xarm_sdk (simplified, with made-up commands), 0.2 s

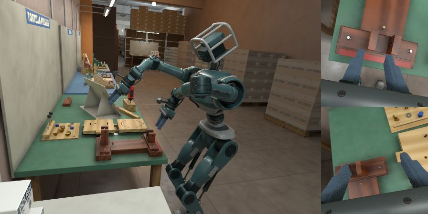R 642 -24 1066, 65 -2 -76, -4 -100 0, 82. L 383 90 947, 45 -2 -90, -3 -100 1, 33. Base. Camera 739 1123 1387, -31 -91 -29, -95 30 8
right.set_servo_cartesian([642.0, -24.3, 1065.8, -179.8, -40.3, -2.2])
right.set_gripper_position(633)
left.set_servo_cartesian([383.5, 90.1, 947.0, 179.2, -26.5, -1.3])
left.set_gripper_position(257)
base.move(0.0, 0.0, 0.0)

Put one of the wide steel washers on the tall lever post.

right.set_servo_cartesian([642.1, -24.0, 1065.8, -179.8, -40.4, -2.1])
left.set_servo_cartesian([383.5, 90.3, 946.9, 179.2, -26.5, -1.3])
base.move(8.1, -15.2, -0.1)
